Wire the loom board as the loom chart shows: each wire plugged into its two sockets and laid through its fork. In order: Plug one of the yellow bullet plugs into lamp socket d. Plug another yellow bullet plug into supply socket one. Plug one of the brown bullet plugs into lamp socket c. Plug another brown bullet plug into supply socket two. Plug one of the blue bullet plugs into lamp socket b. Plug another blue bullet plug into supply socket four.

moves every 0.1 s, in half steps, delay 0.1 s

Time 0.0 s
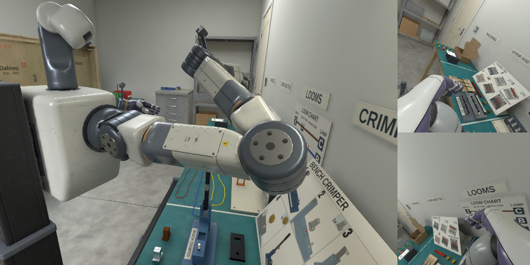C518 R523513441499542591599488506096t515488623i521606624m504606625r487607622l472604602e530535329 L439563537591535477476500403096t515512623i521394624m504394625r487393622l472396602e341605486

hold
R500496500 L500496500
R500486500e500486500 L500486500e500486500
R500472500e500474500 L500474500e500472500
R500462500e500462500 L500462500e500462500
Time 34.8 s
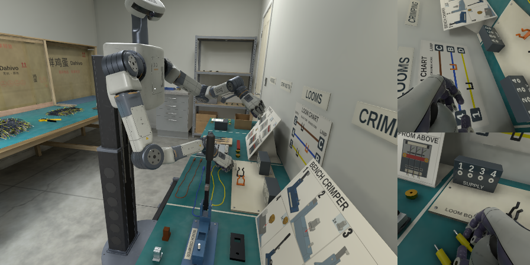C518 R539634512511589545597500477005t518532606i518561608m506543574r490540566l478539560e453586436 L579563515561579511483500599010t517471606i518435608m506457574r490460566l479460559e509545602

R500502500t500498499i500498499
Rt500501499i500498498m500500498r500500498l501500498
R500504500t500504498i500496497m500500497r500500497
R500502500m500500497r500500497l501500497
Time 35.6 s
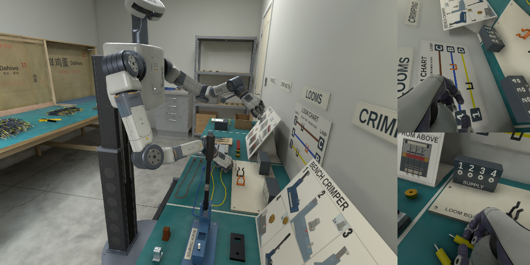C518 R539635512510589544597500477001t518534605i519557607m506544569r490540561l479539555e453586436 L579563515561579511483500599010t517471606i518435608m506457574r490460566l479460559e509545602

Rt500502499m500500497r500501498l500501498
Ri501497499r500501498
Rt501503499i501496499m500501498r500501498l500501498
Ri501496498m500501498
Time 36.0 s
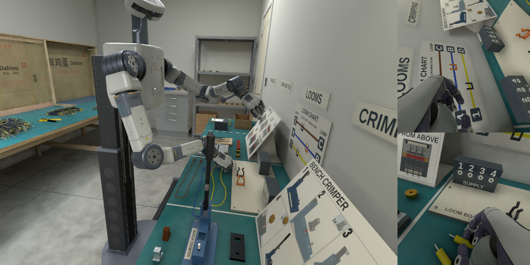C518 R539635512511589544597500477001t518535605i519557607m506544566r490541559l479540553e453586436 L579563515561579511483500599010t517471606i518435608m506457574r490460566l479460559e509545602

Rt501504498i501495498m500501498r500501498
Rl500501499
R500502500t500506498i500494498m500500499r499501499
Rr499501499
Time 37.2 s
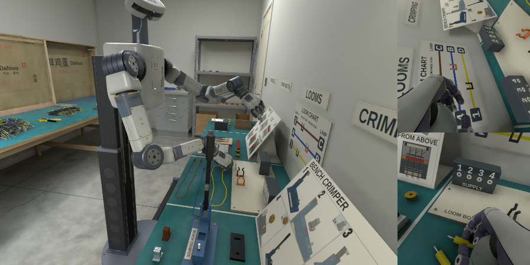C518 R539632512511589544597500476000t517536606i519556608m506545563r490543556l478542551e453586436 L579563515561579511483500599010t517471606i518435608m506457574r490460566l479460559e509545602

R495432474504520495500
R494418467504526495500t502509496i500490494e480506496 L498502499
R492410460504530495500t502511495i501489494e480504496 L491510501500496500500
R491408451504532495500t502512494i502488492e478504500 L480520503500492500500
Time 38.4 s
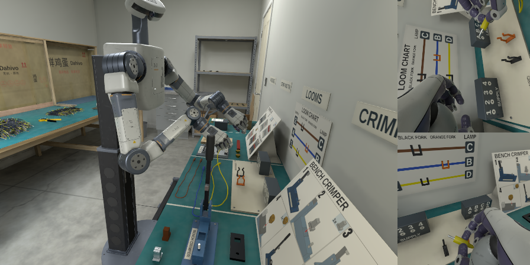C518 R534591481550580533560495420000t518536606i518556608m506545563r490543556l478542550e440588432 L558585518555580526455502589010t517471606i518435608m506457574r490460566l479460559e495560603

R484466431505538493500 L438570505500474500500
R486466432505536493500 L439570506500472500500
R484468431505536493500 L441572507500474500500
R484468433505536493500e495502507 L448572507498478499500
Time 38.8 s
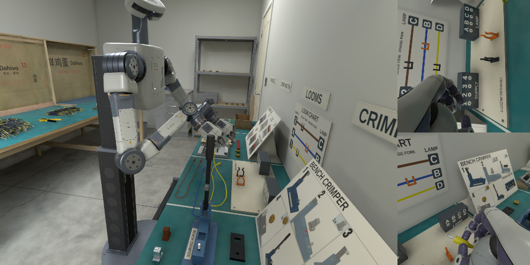C518 R531583465561576521536497407000t518536606i518556608m506545563r490543556l478542550e436588434 L544600520548580535438503578010t517471606i518435608m506457574r490460566l479460559e483571600

R486470438505534493500e500502504 L455574506500484500500
R490474449504530495500e504500506 L464570503500488500500
R493482463503522497500t503515492i503485490e504500506 L473562502499490502500
R496488477501514496500t503514493i503487491m500501499 L480552503499492502500
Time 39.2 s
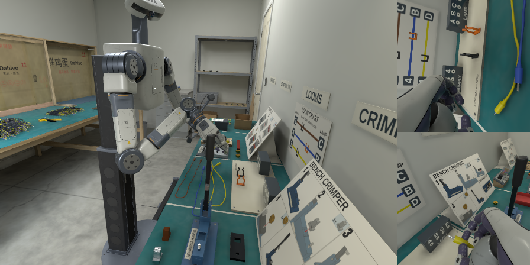C518 R529577454568573510515499401000t518536606i518556608m506545563r490543556l478542550e436589435 L535614521544581540430504571010t517471606i518435608m506457574r490460566l479460559e472577598

R498494488t502509496i502491494r500500499 L486538503
Rt502507497i501492495 L490524503500496500500
L496512500
L498504499
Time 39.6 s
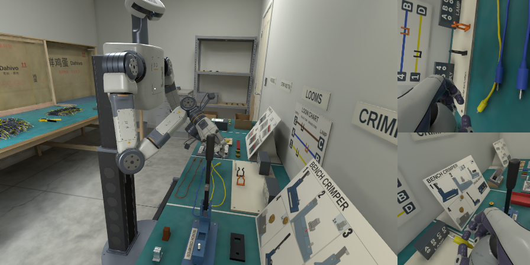C518 R528575450569572506509500400001t518535606i518556608m506546562r490543555l478542550e436589435 L532623521541581541426503567010t517471606i518435608m506457574r490460566l479460559e468579597

hold
hold
L504516500491500490500
L508530497485500483500
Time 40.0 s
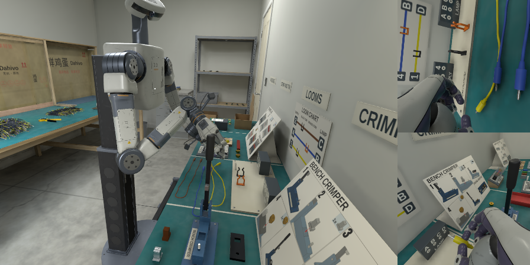C518 R529576450569572506509500400001t518535606i518556608m506546562r490543555l478542550e436589435 L532623521542581541426505567010t517471606i518435608m506457574r490460566l479460559e467579596

L505534498486500486500
L503528497491500490500
L501526498
L498524499
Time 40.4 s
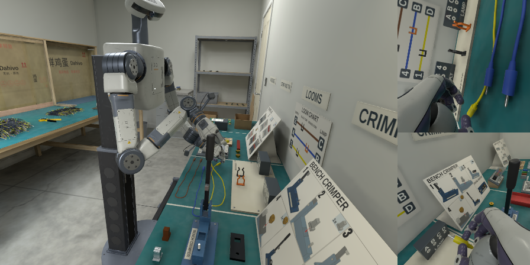C518 R528576450569572506509500400001t518535606i518556608m506546562r490543555l478542550e436589435 L533630520550580534427517566010t517471606i518435608m506457574r490460566l479460559e463580597

L496514505
L492504510i500501499
L489500511503500503500t500497499i500503498m500500499r500500499
L487502510507500509500t500499500i500501500m500499500
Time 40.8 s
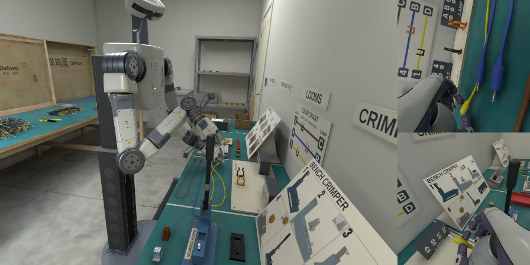C518 R529576450569572506509500400001t518535606i518556608m506546562r490543555l478542550e436589435 L532632522550580534427517566010t517471606i518436608m506457574r490460566l479460559e462580597

L491504505512500513500t500498500i500502500e517498496
L497506503514500514500t500496499i500504499m500500498r500500497l500500498
L499504502509500510500t500495498i501506498m500500497
Lt500501500i500500501m500500501r500500501l500501501
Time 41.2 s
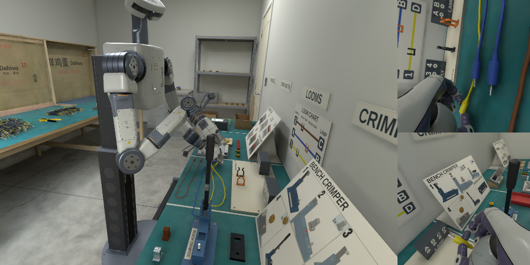C518 R529576450569572506509500400001t518535606i518556608m506546562r490543555l478542550e436589435 L530633523542581541426505567005t518467605i518438607m506456572r490460564l479460558e464579597

L500500500t500503501l500500502
Lt500502501i500500501l500500502
Lt500498500i500504499m500500499r500500499l501500500
Lt501495498i501506497m500500497r500500497l501500497
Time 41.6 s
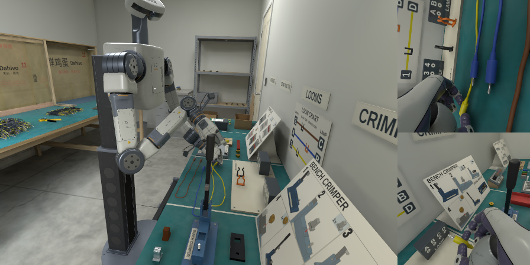C518 R528576450569572506509500400001t518535606i518556608m506546562r490543555l478542550e436589435 L530633523542581541426504567006t517468606i518439608m506456574r490460566l478461559e465580597

Lt500497499i500503498m500500497
Li500501500m500500497r500500497
Lt500499500m500500497r500500497l500500498
Li500502500m500500497l500500498
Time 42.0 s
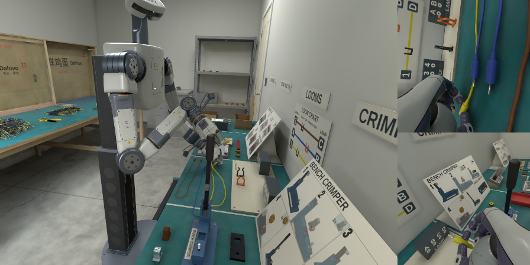C518 R528576450569572506509500400001t518535606i518556608m506546562r490543555l478542550e436589435 L530633523542581541426504567002t518466605i518441607m506456570r490460562l479461556e465580597

Lt500498500m500500497r500499498l500499498
Li500503499
Lt500497499l500499499
Lr499499499
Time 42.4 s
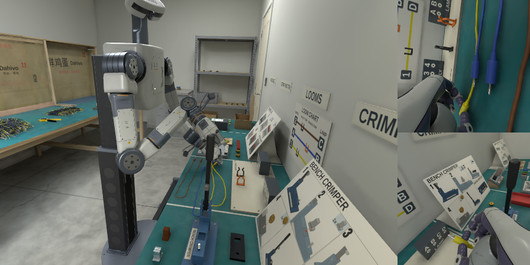C518 R529576450569572506509500400001t518535606i518556608m506546562r490543555l478542550e436589435 L530633523542581541426504567002t517466606i518442607m507456566r491459560l479460554e465580597

Li500502500
hold
hold
R505496498500502500500 Lt501495498i501504498
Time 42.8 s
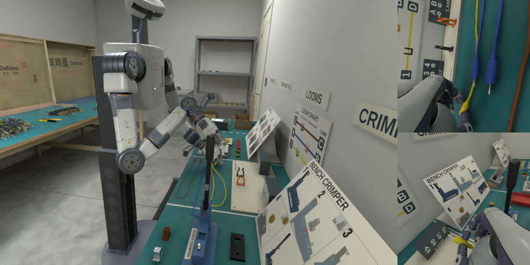C518 R528576450569572506509500400001t518535606i518556608m506546562r490543555l478542550e436589435 L530633523542581541426504567001t517465606i518442608m507456566r490459559l478459554e465580597

R509492495 L502496501t501493497i501507497m500499499r500499499l500500499
R513488494501502498500 L502492501t501492496i501508496m500499498r500499498
R516486493 L502484501t501491496i502508496m500499498l500499498
R518484492500504496500 L504466501500506500500t501490495i502509495m500500498r500499498
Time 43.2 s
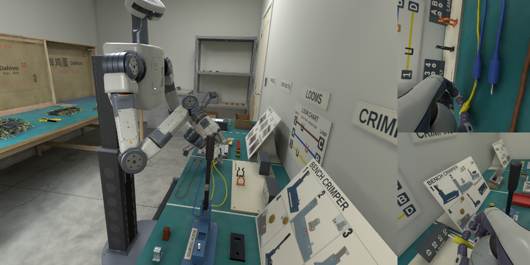C518 R531574449570571505508500400001t518535606i518556608m506546562r490543555l478542550e438589436 L530632523542581541426504567001t518465606i518443608m507455565r490458558l478459553e465579597

R519482490 L510448502500514500500
R524478488500504496500 L516430502499520502500t501490495m500500499
R527474487500506496500 L519414501499524502500t501489495i501510495
R529472486500506496500i502491494m500500501 L523404501497528501500t502488494i502511494e551452546
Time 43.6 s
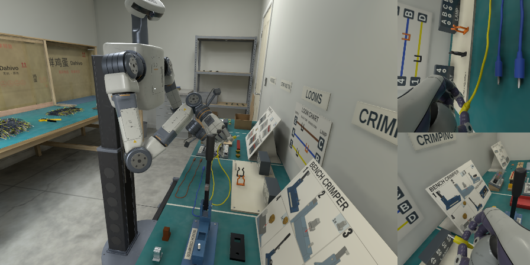C518 R535569447572569503505500400001t518535606i518556608m506546562r490543555l478542550e443588437 L533619523546581536434504575001t517465606i519443608m507455563r490457556l478458551e468576602

R530472484500506496500 L527402502497528501500t502488493i502511494e558444545
R533470483500506494500 L534400501497530501500t502486492i502513492
R535468484500506494500e543488500 L539402500497532503500t502485491i501514491
R535468484499508493500e544486498 L543404500497532503500t502483489i503515490
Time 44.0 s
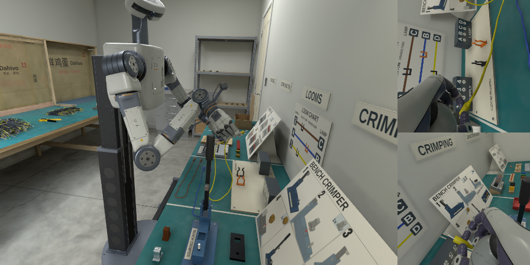C518 R542563443575566500500500400001t518535606i519556608m506546563r490543555l478542550e451587438 L540598523552582524452505588001t518465607i518443608m507455563r490457556l478458551e480565611

R535468484499508493500 L548404498497534501500t502482488i503516489
R535468484500508494500 L551406497497534501500i503517489l500500499
R536468484500508494500 L552408499499534504500t503481488
R536470484499508493500 L554412500499534504500
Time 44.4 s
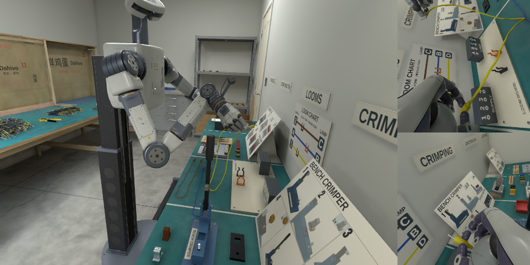C518 R550556439578563495494500400001t518535606i519556608m506546563r490543555l478542550e460584438 L550578522555583509476506597001t517465607i519443608m507455563r490457556l478458551e491549618

R536472486499508493500 L557414503497534503500
R536474486499506493500 L557422508495536502500
R535478488500506494500e533482498 L558432517497536503500
R533482492 L567440531497534503500
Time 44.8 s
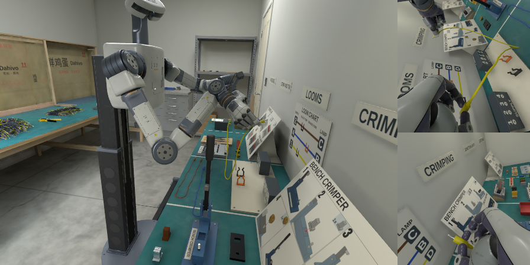C518 R558550436580559490489499401001t518535606i519556608m506546563r490543555l478542550e468580440 L562560523554584493501507600001t518465607i518443608m507455563r490457556l478458551e499535620

R532488496500504496500 L574452540497532503500
R530494499500504496500 L575470554497530501500
R528498500500504496500 L571488559497528501500
R521500502500504496500 L562498555497524501500
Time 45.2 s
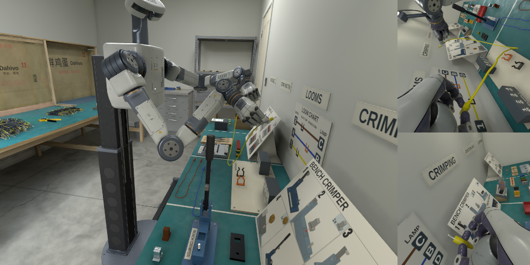C518 R565547435582556488485500401001t518535606i519556608m506546563r490543555l478542550e473577440 L578551532550584480524509597001t518465607i518443608m507455563r490457556l478458551e504529618

R516500502 L549500545498520499500
R513500501499502497500 L534500533500514500500
R509500499 L522500520500510500500
R504500500500502500500 L511500511
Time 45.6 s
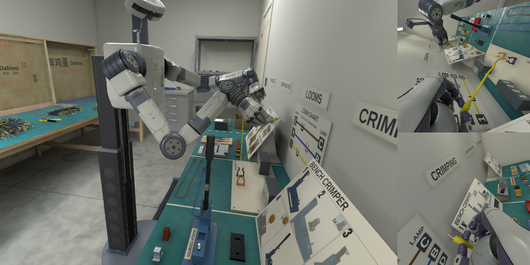C518 R569547436583554486483500401001t518535606i519556608m506546563r490543555l478542550e475576442 L587551541546584472537511592001t518465607i518443608m507455563r490457556l478458551e508530614

L503500503
hold
R500500500
hold
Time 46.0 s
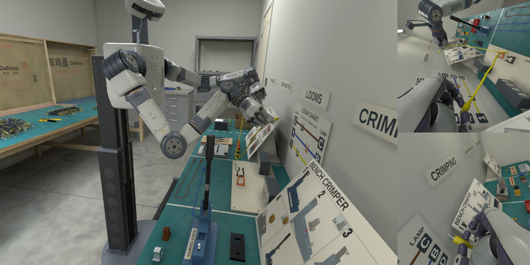C518 R569547436582555485483500402001t518535606i519556608m506546563r490543555l478542550e476575442 L588551542546584471538511592001t518465607i518443608m507455563r490457556l478458551e509530613

hold
hold
hold
hold
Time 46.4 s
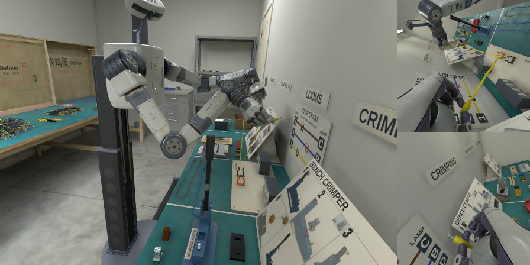C518 R569547435582555485483500402001t518535606i519556608m506546563r490543555l478542550e476575442 L588551541546584471538511592001t518465607i518443608m507455563r490457556l478458551e509530613

hold
hold
hold
hold
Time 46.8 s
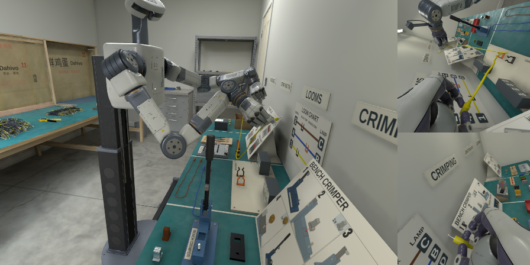C518 R569547435582555485483500402001t518535606i519556608m506546563r490543555l478542550e476575442 L588551541546584471538511592001t518465607i518443608m507455563r490457556l478458551e509530613

hold
hold
hold
hold
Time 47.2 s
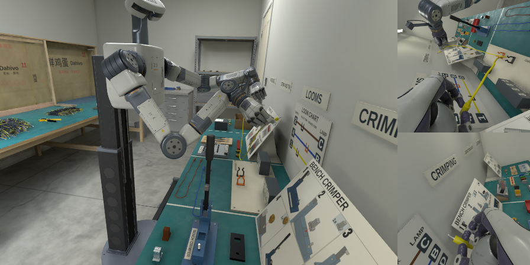C518 R569547435582555485483500402001t518535606i519556608m506546563r490543555l478542550e476575442 L588551541546584471538511592001t518465607i518443608m507455563r490457556l478458551e509530613

hold
hold
hold
hold
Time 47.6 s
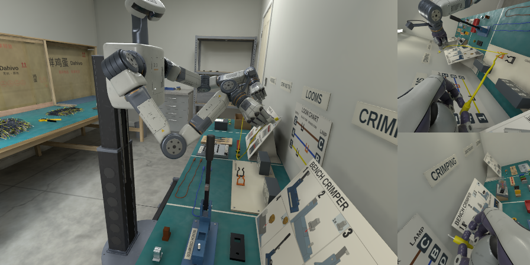C518 R569547435582555485483500402001t518535606i519556608m506546563r490543555l478542550e476575442 L588551541546584471538511592001t518465607i518443608m507455563r490457556l478458551e509530613

hold
hold
hold
R502504501 L502504501
R503506499 L503506499
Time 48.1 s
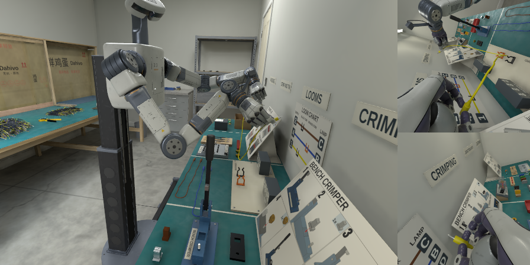C518 R569547435582555485483500402001t518535606i519556608m506546563r490543555l478542550e476575442 L588551541546584471538511592001t518465607i518443608m507455563r490457556l478458551e509530613

R504508500 L504508500
R504510500 L504510500
R504510501t501507498i502491493 L503510499
R504510501 L503508499
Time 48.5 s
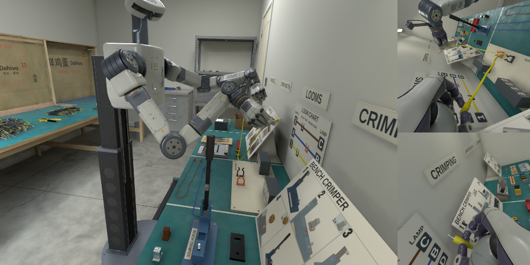C518 R570549435582555485483500402001t518535606i519556608m506546563r490543555l478542550e476576442 L589553541546584471538511592001t518465607i518443608m507455563r490457556l478458551e509531612

R503510499 L504508501
R503510499 L504512501
R503516499 L503518499
R502524501e488506493 L501524498
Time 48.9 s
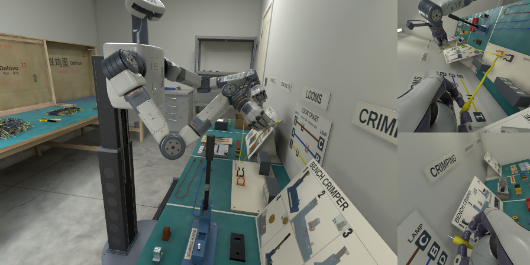C518 R571551435582555485483500402001t518535607i519556608m506546563r490543555l478542550e475576442 L590555541546584471538511592001t518465607i518443608m507455563r490457556l478458551e509531612

R500532500e484508491 L500530500
R498534499e483510495 L500534500
R498538499e482512497 L500538500
R500538500 L500540500
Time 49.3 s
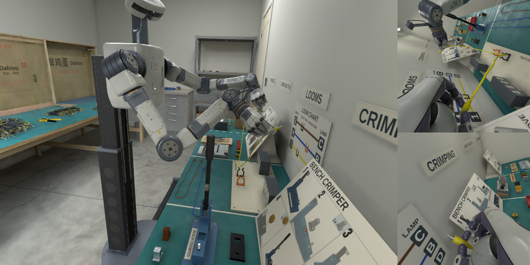C518 R571558435582555485483500402001t518535607i519556608m506546563r490543555l478542550e472578441 L590561541546584471538511592001t518465607i518443608m507455563r490457556l478458551e508534611

R500538500 L500538500
R497536503e487504484 L498540499
R482522519501500503500e492502477 L498544495503498499500
R464506535e488506493 L494552489
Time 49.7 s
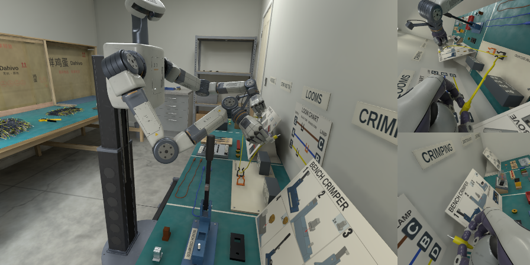C518 R571566436582555485483500402001t518535607i519556608m506546563r490543555l478542550e468580440 L590570541546584471538511592001t518465607i518443608m507455563r490457556l478458551e507537611

R447498552502498505500e481512516 L491562486503496499500
R434498562501498507500t502509496i502491494e475514529 L489574485503494499500t501481487
R425504565501500509500e464520542 L490578483505494498500
R421514559500500511500t502511495i502490493e453522542 L490576483505494498500
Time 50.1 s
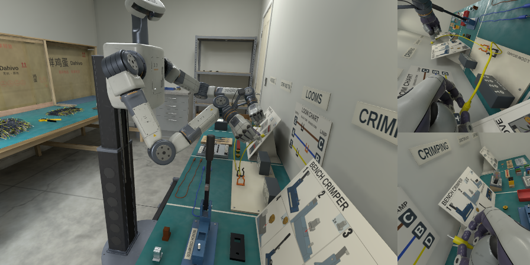C518 R560567446581558487483500401001t518535607i519556608m506546563r490543555l478542550e464582442 L588583538547584474535509593001t518465607i518443608m507455563r490457556l478458551e505542609

R418530545501498513500t502512495i503488492e446522528 L491566486503496497500
R417546529503498519500t502514493i503487490e440520510 L491554486503496497500
R420560511504498521500t502516492i503485489e434518497 L489536485
R429572493502498522500t503517491i504484488e431516485 L483522484
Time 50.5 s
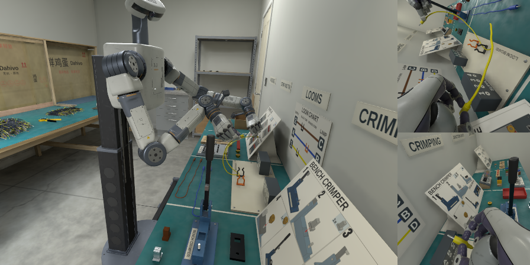C518 R542573456575566488484500401001t519535606i519556608m506546563r490543555l478542550e453587447 L586598535550584479532505595001t517465607i518443608m507455563r490457556l478458551e503548607

R447582472502498522500t502516492i503485489e433512473 L479518483501498498500
R467584459503498520500t502511495i502489492m500500499e442508466 L478520480503496499500
R488582444501498518500t502508496i502491494e461502457 L474526474503496499500
R508578432502498516500e481496445 L473528472503496499500
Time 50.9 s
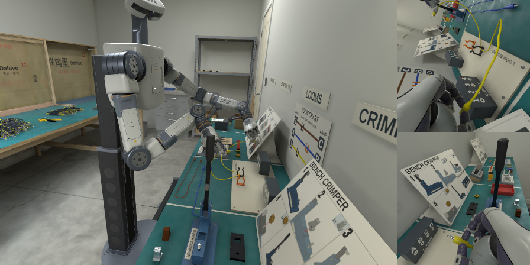C518 R530590451564576490486499401000t518535607i519556608m506546563r490543555l478542550e439589442 L582603531551584481530504595001t517465607i518443608m507455563r490457556l478458551e502550608

R520574428503498514500e493492448 L471530471503496499500
R526572431503498514500t502510496i502489493e499492459 L473530472503496499500
R533562440502498512500t502512494i502488491m500500501e511494472 L477530476503496499500
R539552451500500511500t502514493i503487491e525494482 L484530481503496499500
